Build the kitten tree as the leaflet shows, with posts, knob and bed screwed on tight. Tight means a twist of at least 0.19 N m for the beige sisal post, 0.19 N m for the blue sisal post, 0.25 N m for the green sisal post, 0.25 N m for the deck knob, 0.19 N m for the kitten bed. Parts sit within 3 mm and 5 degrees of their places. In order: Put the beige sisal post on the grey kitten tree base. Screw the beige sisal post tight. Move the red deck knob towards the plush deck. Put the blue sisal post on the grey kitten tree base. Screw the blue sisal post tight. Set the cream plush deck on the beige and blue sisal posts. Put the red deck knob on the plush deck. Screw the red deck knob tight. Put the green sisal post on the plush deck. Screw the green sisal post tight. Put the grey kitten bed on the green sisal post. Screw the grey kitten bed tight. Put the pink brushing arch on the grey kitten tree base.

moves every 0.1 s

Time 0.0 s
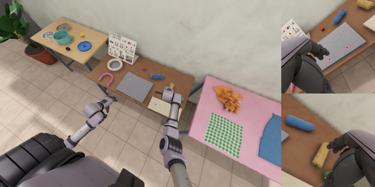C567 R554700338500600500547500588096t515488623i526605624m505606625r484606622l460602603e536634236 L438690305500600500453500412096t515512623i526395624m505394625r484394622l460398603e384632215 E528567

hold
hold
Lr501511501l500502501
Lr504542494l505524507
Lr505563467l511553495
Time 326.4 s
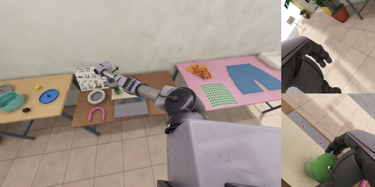C556 R439676393493594534535534413070t515504625i524590625m505589626r489540566l473538559e485613340 L412679144483597482598515486054t516488624i524419626m505419625r489460566l473463559e523650145 E416556

R503500500500474499500
R501500501500488500500
hold
hold
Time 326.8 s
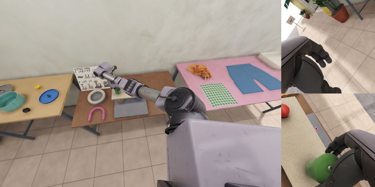C556 R439676393486594532555534424070t515504625i524590625m505589626r489540566l473538559e486615339 L412679144483597482598515486054t516488624i524419626m505419625r489460566l473463559e523650145 E416556

hold
Rt500502500i500497500m500497500
Rt500504500i500495500m500495500
R500500500500501500500m500495500
Rt500504500i500495500m500495500
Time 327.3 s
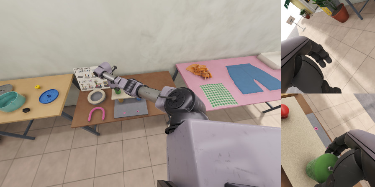C556 R439676393486594532554534423062t515507625i524585625m505584626r489540566l473538559e486615339 L412679144483597482598515486054t516488624i524419626m505419625r489460566l473463559e523649145 E416556

R500500500500501500500t500504500i500495500m500495500
R500500500500501500500i500495500m500495500
R500500500500503500500t500498500i500495500m500500499
R499500500500505500500t500506500i500497500m500497499r500500499
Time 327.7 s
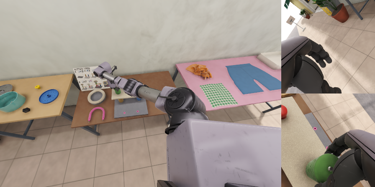C556 R439676393487594532551534421059t515507625i524581626m505582625r489540566l473538559e485615340 L412679144483597482598515486054t516488624i524419626m505419625r489460566l473463559e523649145 E416556

R499499500500510500500t501515499i500495500m500493499r500500497l500500498
R498499500500518500500t502522497i499492499m500490498
R498500500500529500500t502520498i499491499r500500497l500500497
R497500500501540500500t502521498i499488499m500488498r500500497
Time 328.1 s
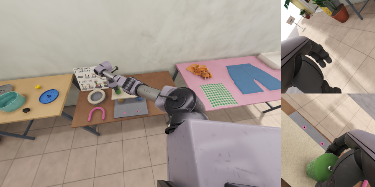C556 R439676393499594534523533409055t514511624i524581625m505581625r489540563l473538556e484612340 L412679144483597482598515486054t516488624i524419626m505419625r489460566l473463559e523650145 E416556

R497500500501549500500r500500497l500500498
R496500501501555500500r500500497l500500498
R496500502501557500500i499490499m500489498r500501497l500500498
R497500503501559500500
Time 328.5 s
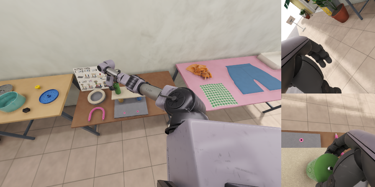C556 R439676393525594524450534420055t514510624i523580626m505581625r489540559l473538554e489612344 L412679144483597483598515486054t516488624i524419626m505419625r489460566l473463559e523649145 E416556

R498500503502559500500t504521498r500501498l500501498
R498500503502560500500
R499500504501559500500
R500500504501559499500r500501499l500501499
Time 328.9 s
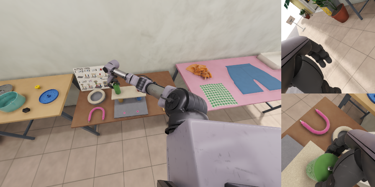C556 R438676393535594496407534488055t515511625i524580626m505581625r488541557l473539552e504619349 L412679144483597483598515486054t516488624i524419626m505419625r489460566l473463559e523649145 E416556

R501500503501558499500
R501500503501557499500
R502500502500558499500
R502500502500558498500
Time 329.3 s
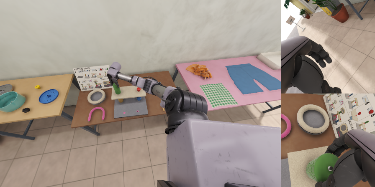C556 R438676394520594471430534563055t515511625i524580626m505581625r488542556l472539552e516623350 L412679144483597483598515486054t516488624i524419626m505419625r489460566l473463559e523649145 E416556

R503500501500558498500
R503500500500558499500
R503499500499558499500
R503499499499558499500
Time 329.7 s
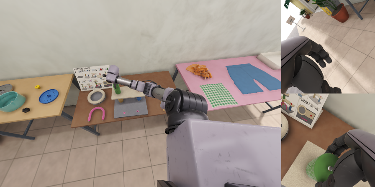C556 R439676394491594466502534594055t515511625i524581626m505581625r488542556l472539552e516627346 L412679144483597482598515486054t516488624i524419626m505419625r489460566l473463559e523649145 E416556

R503499498499558499500
R502499498499559499500
R502499498498558499500
R501499497498556500500
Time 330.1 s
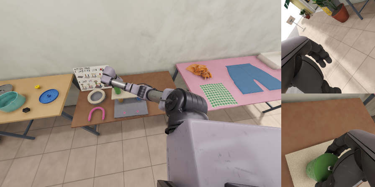C556 R439676394469594484573534559055t515511625i524581626m505581625r488542556l472539552e506629340 L412679144483597482598515486054t516488624i524419626m505419625r489460566l473463559e523650145 E416556

R501499497499548500500
R500499498499534500500
R500499499499519500500
hold
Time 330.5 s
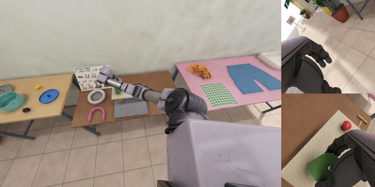C556 R440676393466594499591533523055t515511625i524581626m505581625r488542556l472539552e498626338 L412679144483597482598515486054t516488624i524419626m505419625r489460566l473463559e523650145 E416556

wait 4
R500498501
hold
hold
Rt501510499i500494499m500494499
R500499501500499501500t500499500i500499500m500499500
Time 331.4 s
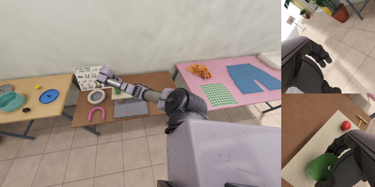C556 R440676393466594498591533524055t515510625i524581626m505581626r488542556l472539552e497626338 L412679144483597482598515486054t516488624i524419626m505419625r489460566l473463559e523650145 E416556

R500499501500498501500i500501500m500501500
R500498501500496501500
R500499502500491501500t500501500i500501500m500501500
R500500502500484501500t500499500i500501500m500501500
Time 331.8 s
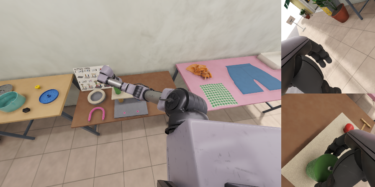C556 R439676394466594495588534533059t515508625i524583626m505583626r488542556l472539552e499627338 L412679144483597482598515486054t516488624i524419626m505419625r489460566l473463559e523649145 E416556

R499501502499472501500t500496500i500505500m500505500
R499500502499461501500t500494500i501506500m500508500r500499504l500499504
R498500503500451500500t500496500m500506500r500498506
R497500503500444500500t500499500m500502500r500498506l500499505
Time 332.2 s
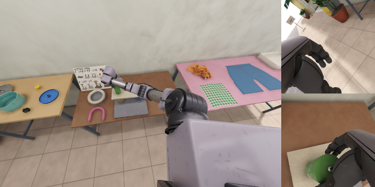C556 R439676394476594475552534578071t515503625i524589626m505590626r489540561l473538555e506628341 L412679144483597483598515486054t516488624i524419626m505419625r489460566l473463559e523649145 E416556

R497500502500443501500r500499505l500499504
R497500501500442501500r500500504l500499503
R497500500500441500500
R496500499499441501500l500500501
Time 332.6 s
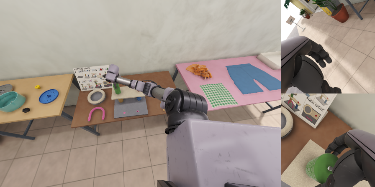C556 R439676394504594465474535590070t515504625i524589626m505590626r489540566l473537559e515627346 L412679144483597483598515486054t516488624i524419626m505419625r489460566l473463559e523649145 E416556

R496500499499442501500
R497500499500441501500
R497500498500443501500
R497500497500441500500
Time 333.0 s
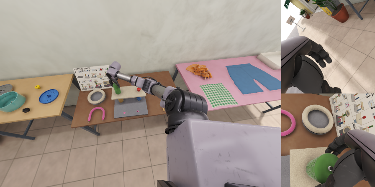C556 R439676393529593480414535538070t515504625i524589626m505590626r489540566l473538559e514623349 L412679144483597482598515486054t516488624i524419626m505419625r489460566l473463559e523649145 E416556

R498500497500441500500
R499499496499442500500
R500500496499441500500
R501500496500441501500
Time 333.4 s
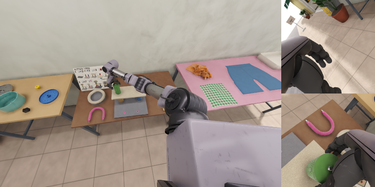C556 R438676393534594509416534458070t515504625i524589626m505590626r489540566l473538559e502618348 L412679144483597482598515486054t516488624i524419626m505419625r489460566l473463559e523650145 E416556

R502500496500442500500
R503500497500442500500
R502499497500440500500
R504499499500440499500
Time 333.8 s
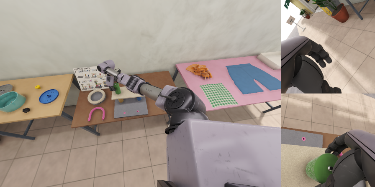C556 R439676393514594531477534409070t515504625i524589626m505590626r489540566l473538559e489613344 L412679144483597482598515486054t516488624i524419626m505419625r489460566l473463559e523650145 E416556

R505500499501440499500
R504500500501443500500
R504501501500454499500
R502500500500467499500
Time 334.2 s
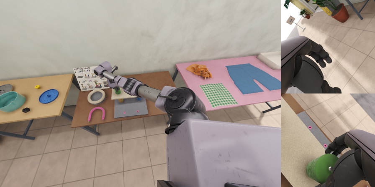C556 R439676393489594532547534418070t515504625i524589626m505590626r489540566l473538559e485613340 L412679144483597482598515486054t516488624i524419626m505419625r489460566l473463559e523650145 E416556

R501499500501481500500
hold
hold
hold
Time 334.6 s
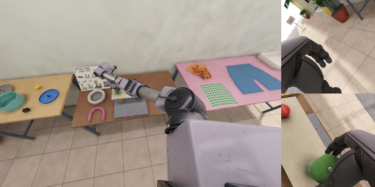C556 R439676393485594532555535424070t515504625i524589626m505590626r489540566l473538559e486616340 L412679144483597482598515486054t516488624i524419626m505419625r489460566l473463559e523650145 E416556

hold
hold
R500501500
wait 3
Rt500503500i500498500m500497500
R500500500500501500500t500504500i500496500m500495500
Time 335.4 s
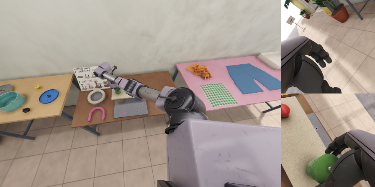C556 R439676393485594532555535424069t515504625i524589626m505589626r489540566l473538559e486616340 L412679144483597482598515486054t516488624i524419626m505419625r489460566l473463559e523649145 E416556

Rt500504500m500495500
R500500500500501500500t500504500i500496500m500495500
Rt500499500i500496500m500495500
R500500500500501500500i500496500m500495500
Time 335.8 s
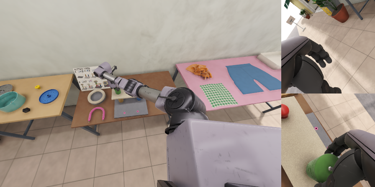C556 R439676393486594532554535423060t515507625i524583626m505583626r489540566l473538559e486615340 L412679144483597482598515486054t516488624i524419626m505419625r489460566l473463559e523650145 E416556

R500500500500503500500i500495500m500499500
R500500500500505500500i500495500
R499500500500510500500i500500499m500499500
R498500500500518500500t500508500i500497500m500495499r500500499l500500499
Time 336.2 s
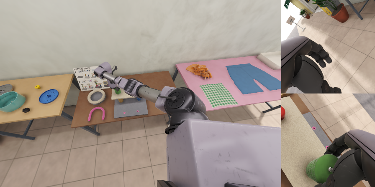C556 R440677393489594533547534419060t515506625i523580625m505582626r489540566l473538559e486615340 L412679144483597482598515486054t516488624i524419626m505419625r489460566l473463559e523650145 E416556

R497499500500529500500t500516499i500493499m500491498r500500497l500500497
R497499500500540500500t501521498i499490499m500489497
R496500501500549500500m500489497r500500497l500500498
R496500501500555500500t502520498i499488498m500486497r500500497l500500498
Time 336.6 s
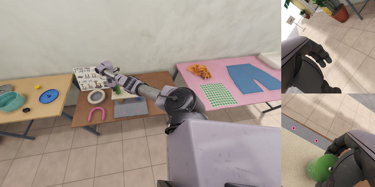C556 R439677392509594534497534406055t515510624i523580625m505581625r489540563l473538556e485611342 L412679144483597482598515486054t516488624i524419626m505419625r489460566l473463559e523650145 E416556

R496499502501558500500t502519498l500500498
R497499503501559500500r500500497l500500498
R497499504501558500500
R498499505501559500500i499488499r500501497l500501498
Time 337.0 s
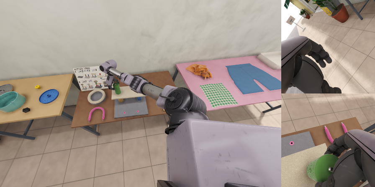C556 R439677392532594515427534441055t515510624i523579625m505581625r489540559l473538554e496616347 L412679144483597483598515486054t516488624i524419626m505419625r489460566l473463559e523649145 E416556

R499499505501559500500
R500499505502559500500
R502499505501557499500r500501499l500501498
R503499504501558499500
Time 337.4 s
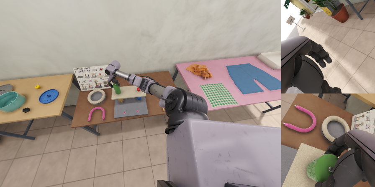C556 R438677393532594485408534518055t515511624i523580625m505581625r488541557l473539552e511621350 L412679144483597483598515486054t516488624i524419626m505419625r489460566l473463559e523649145 E416556

R503500504501557498500
R504500503500558498500r500501499l500501500
R505499502500558499500
R505500501500557499500
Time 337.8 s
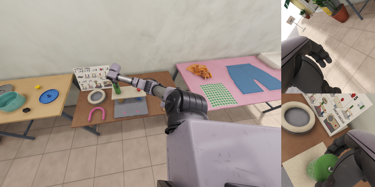C556 R438677394509594467453534582055t515511624i523580626m505581625r488543556l472540551e517625348 L412679144483597482598515486054t516488624i524419626m505419625r489460566l473463559e523650145 E416556

R505500500499558498500
R505499500499559498500
R505499499499558498500
R504499497499558499500
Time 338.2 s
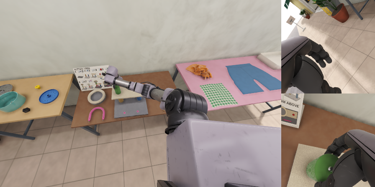C556 R439677394481594471532534588055t516511624i523580626m505581625r488543556l472540551e511629343 L412679144483597482598515486054t516488624i524419626m505419625r489460566l473463559e523650145 E416556

R503499497499558500500
R503499496498556500500
R502499497498547500500
R501499497499534500500
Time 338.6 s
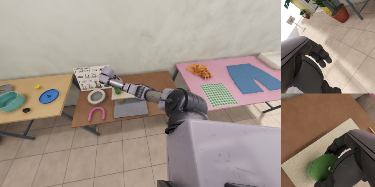C556 R440677394466594493586534539055t516510624i523580626m505581625r488543556l472540551e501628339 L412679144483597482598515486054t516488624i524419626m505419625r489460566l473463559e523650145 E416556

R501499498499519500500
R500499499t499519498
hold
hold
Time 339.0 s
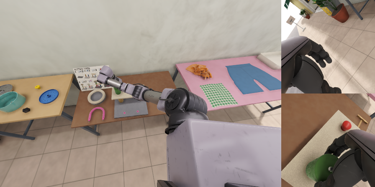C556 R440677393466594499591533523054t516510624i523579626m505580625r488543556l472540551e497626338 L412679144483597482598515486054t516488624i524419626m505419625r489460566l473463559e523650145 E416556

Rt499510499i500494499m500494499
Rt501500500i500499500m500499500
R500499500500497501500t500499500i500501500m500501500
R500499500500495501500
R500500500499490501500t499500500i500501500m500501500
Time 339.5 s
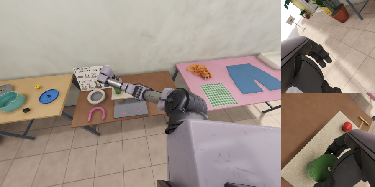C556 R440676393466594497590533528059t517508624i524582626m505582626r488543556l472540551e498626338 L412679144483597482598515486054t516488624i524419626m505419625r489460566l473463559e523650145 E416556

R500500501499484501500t500499500i500501500m500501500
R499500502500472501500t500496500i500505500m500505500
R499500503500460501500t499494500i501508500m500507500r500498505l500499504
R498501503500450500500t499496500i501506500r500499505
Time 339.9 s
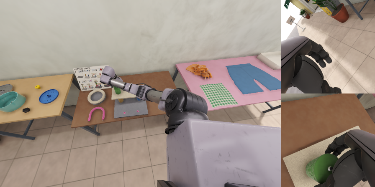C556 R439676394471594480567534566070t516503624i524588626m505588626r488541559l472539553e504628340 L412679144483597482598515486054t516488624i524419626m505419625r489460566l473463559e523649145 E416556

R497500503500445500500t499499500r500499505l500499505
R497500502500443501500t499502500r500499505l500499504
R497500501499442501500r500499505l500499504
R496500500499441501500
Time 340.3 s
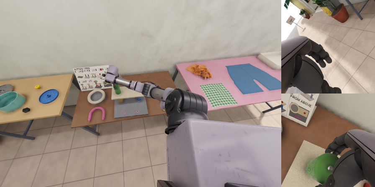C556 R439677394496593465494535593070t515504624i524589626m505590626r489540565l473538559e513628345 L412679144483597483598515486054t516488624i524419626m505419625r489460566l473463559e523649145 E416556

R496499500500442501500l500499501
R496499499500441501500
R497500498500442501500
R497500498500442501500
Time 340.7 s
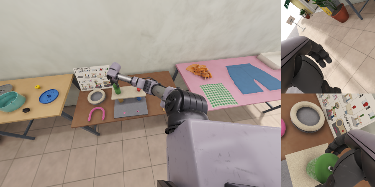C556 R439677393524594474425535556070t515504624i524589626m505590626r489540566l473537559e516624349 L412679144483597482598515486054t516488624i524419626m505419625r489460566l473463559e523649145 E416556

R498500497500441500500
R498500497500441500500
R499500496499441500500
R500500496499441500500
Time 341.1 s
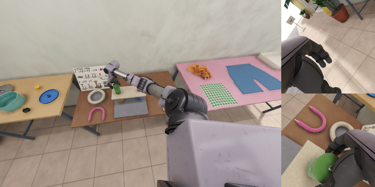C556 R439677393536593498407535488070t515504624i524589626m505590626r489540566l473537559e506620349 L412679144483597482598515486054t516488624i524419626m505419625r489460566l473463559e523650145 E416556

R501499496500442500500
R502499497500442500500
R502500497500441500500
R503500497500441500500
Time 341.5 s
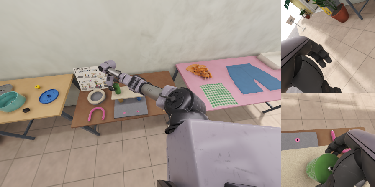C556 R439677393521594527458534416070t515504624i524589626m505590626r489540566l473537559e492614345 L412679144483597482598515486054t516488624i524419626m505419625r489460566l473463559e523650145 E416556

R504500498500440500500
R505500499500440499500
R504500500501443499500
R503500501501454499500
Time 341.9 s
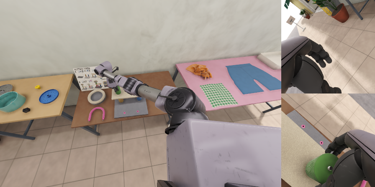C556 R439677393493594534535534413070t515504624i524589626m505590626r489540566l473537559e485613341 L412679144483597482598515486054t516488624i524419626m505419625r489460566l473463559e523650145 E416556

R503501501500466499500
R502499501500482499500
R501499500501494500500
R500500500501499500500
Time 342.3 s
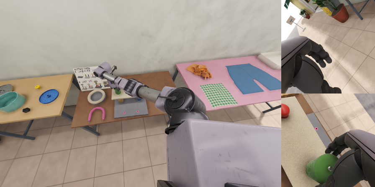C556 R439676393486594532555534424070t515504624i524589626m505590626r489540566l473537559e486615339 L412679144483597482598515486054t516488624i524419626m505419625r489460566l473463559e523650145 E416556

R500501500
hold
Rt500502500i500499500m500498500
Rt500505500i500496500m500495500
R500500500500501500500
